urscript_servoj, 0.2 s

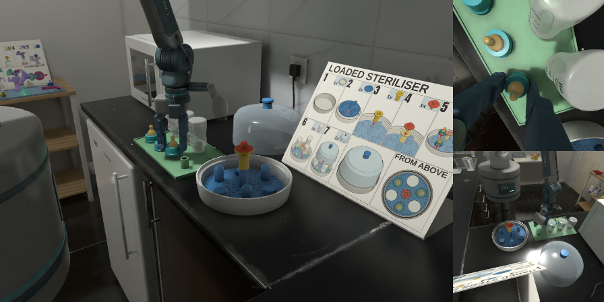R joints -14 58 98 -1 23 155, 571 134 41, 0 0 -100, 64 -77 0, 41. Torso joints 414. Camera -10 -641 458, 64 65 -41, 71 -70 -1
servoj([-0.2451, 1.0185, 1.7114, -0.0106, 0.4054, 2.7054])
rq_move(137)
set_torso([0.414])

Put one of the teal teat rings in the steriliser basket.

servoj([-0.1888, 0.9729, 1.7270, -0.0100, 0.4368, 2.6223])
rq_move(159)
